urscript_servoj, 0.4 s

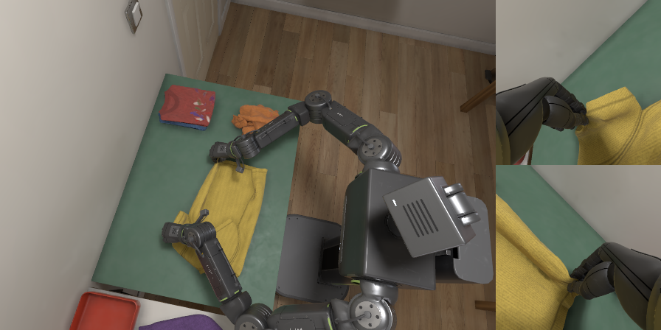R joints 43 50 -63 103 25 -58 58, 564 -226 36, 11 0 -99, 99 1 11, 0, tips 12 30 105, 18 42 106, 3 41 105, -10 38 102, -23 40 92. L joints 55 22 -66 79 22 -66 57, 644 80 59, 11 0 -99, -99 0 -11, 0, tips 12 -33 106, 18 -44 106, 5 -43 106, -11 -38 102, -24 -40 92. Torso joints 707. Base. Camera 428 200 1155, 1 -36 -93, -98 -20 7
servoj([0.7558, 0.8774, -1.0938, 1.7913, 0.4277, -1.0150, 1.0096]) # right
rq_move(255) # right
set_thumb([0.012, 0.030, 0.105]) # right
set_index([0.018, 0.042, 0.106]) # right
set_middle([0.003, 0.041, 0.105]) # right
set_ring([-0.010, 0.038, 0.102]) # right
set_little([-0.023, 0.040, 0.092]) # right
servoj([0.9674, 0.3827, -1.1541, 1.3842, 0.3796, -1.1472, 0.9973]) # left
rq_move(255) # left
set_thumb([0.012, -0.033, 0.106]) # left
set_index([0.018, -0.044, 0.106]) # left
set_middle([0.005, -0.043, 0.106]) # left
set_ring([-0.011, -0.038, 0.102]) # left
set_little([-0.024, -0.040, 0.092]) # left
set_torso([0.707])
set_base([0.000, 0.000, 0.0000])

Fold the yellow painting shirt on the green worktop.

servoj([0.7042, 0.9171, -1.0778, 1.8739, 0.3284, -1.0047, 1.0825]) # right
set_thumb([0.017, 0.067, 0.083]) # right
set_index([0.015, 0.021, 0.094]) # right
set_middle([0.004, 0.031, 0.100]) # right
servoj([0.9499, 0.4452, -1.1453, 1.5684, 0.3137, -1.2300, 1.0601]) # left
rq_move(253) # left
set_thumb([0.018, -0.074, 0.082]) # left
set_index([0.015, -0.022, 0.095]) # left
set_middle([0.004, -0.031, 0.099]) # left
set_ring([-0.011, -0.039, 0.102]) # left
set_little([-0.023, -0.041, 0.092]) # left
